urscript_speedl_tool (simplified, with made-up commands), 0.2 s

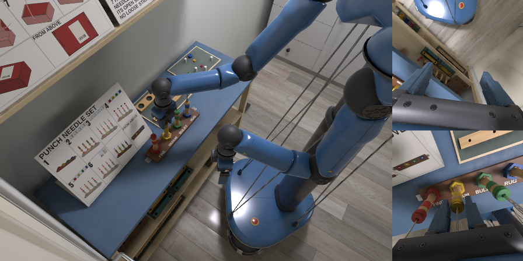R -103 1012 703, 0 100 0, 67 0 74, 31. L 121 960 466, 0 100 0, -1 0 -100, 94. Base. Camera 1143, 2 84 55, 100 -3 0

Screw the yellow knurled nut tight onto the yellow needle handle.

right: speedl(in_tool([-0.003, 0.004, -0.001, 0.00, 0.00, -0.06]), a=5)
right: rq_move(171)
left: speedl(in_tool([0.000, 0.000, 0.000, 0.00, 0.00, 0.00]), a=5)
left: rq_move(0)
set_base([0.000, 0.000, 0.00])
